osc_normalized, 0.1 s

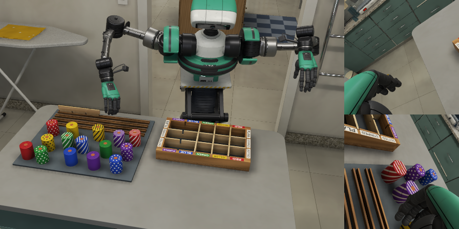R 417 -469 111, 6 -12 -99, 88 48 -1, 20, tips 15 29 125, 21 64 125, 4 64 126, -12 65 122, -28 67 109. L 443 363 293, 0 0 -100, -100 0 0, 96, tips 15 12 123, 21 -106 124, 4 -106 125, -13 -107 122, -28 -104 102. Base. Camera 1873 -212 1057, -83 1 -55, 0 100 2

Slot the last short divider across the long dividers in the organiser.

[-0.073, -0.127, 0.004, 0.000, 0.003, -0.095, 0.57, 0.000, 0.000, 0.000, 0.000, 0.000, 0.000, 0.000, 0.000, 0.000, 0.000, 0.000, 0.000, 0.000, 0.000, 0.000, 0.000, 0.000, 0.000, 0.000, 0.000, 0.000, -1.00, 0.000, 0.000, 0.000, 0.000, 0.000, 0.000, 0.000, 0.000, 0.000, 0.000, 0.000, 0.000, 0.000, 0.000, 0.000, 0.000, 0.000, 0.000]
